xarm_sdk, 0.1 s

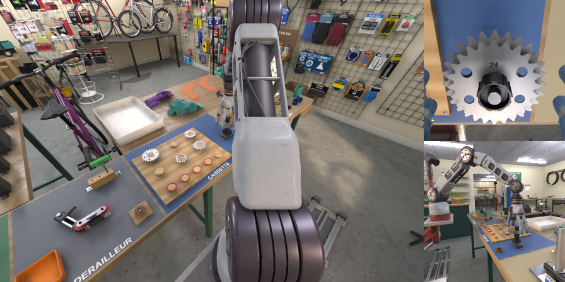R 695 -461 113, -1 0 -100, 1 -100 0, 126, tips 18 -74 147, 18 74 147, -18 73 147, -18 -74 147. Base. Camera 212 132 631, 54 -52 -67, -70 -72 0
arm.set_servo_cartesian([695.3, -460.6, 113.2, 179.9, 0.4, 0.6])
arm.set_gripper_position(850)
arm.move_thumb(18.1, -74.3, 146.7)
arm.move_index(18.4, 74.1, 146.6)
arm.move_middle(-18.4, 73.3, 146.6)
arm.move_ring(-18.4, -73.9, 146.5)
base.move(0.0, 0.0, 0.0)

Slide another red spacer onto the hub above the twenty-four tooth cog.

arm.set_servo_cartesian([694.2, -458.8, 118.2, 179.9, 0.4, 0.6])
arm.move_thumb(18.0, -74.3, 146.7)
arm.move_index(18.4, 74.4, 146.3)
arm.move_middle(-18.4, 73.8, 146.4)
arm.move_ring(-18.4, -74.0, 146.3)
